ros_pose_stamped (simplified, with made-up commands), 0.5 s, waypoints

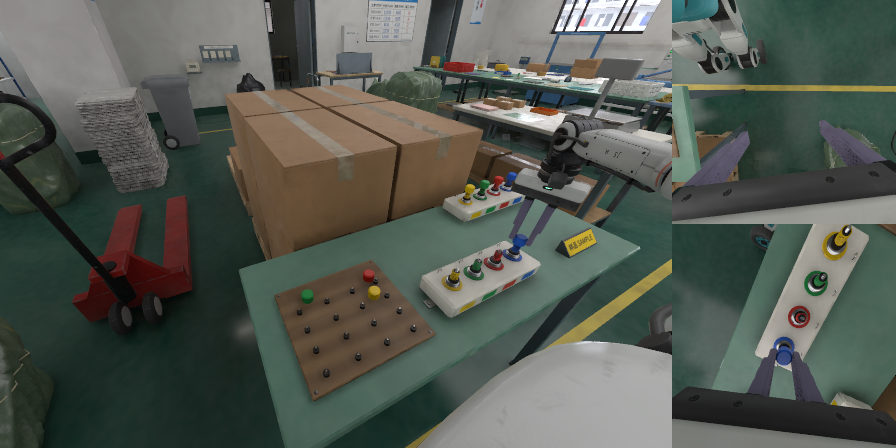R 293 -745 102, 0 0 -100, 99 15 0, 28. L 417 341 281, 0 0 -100, 0 100 0, 128. Base. Camera 142 -50 527, 66 -46 -59, -58 -82 0
right_pose: {position: {x: 0.2933, y: -0.7455, z: 0.1019}, orientation: {x: 0.652, y: 0.758, z: 0.001, w: 0.000}}
right_gripper: {position: 0.0278}
left_pose: {position: {x: 0.4174, y: 0.3415, z: 0.2808}, orientation: {x: 0.000, y: 1.000, z: 0.000, w: 0.000}}
left_gripper: {position: 0.1280}
base: {forward: 0.0000, left: 0.0000, turn_left: 0.000}

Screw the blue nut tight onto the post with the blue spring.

right_pose: {position: {x: 0.2929, y: -0.7454, z: 0.1018}, orientation: {x: 0.952, y: 0.306, z: 0.001, w: 0.001}}
right_gripper: {position: 0.0218}
left_pose: {position: {x: 0.4172, y: 0.3419, z: 0.2805}, orientation: {x: 0.000, y: 1.000, z: 0.000, w: 0.000}}
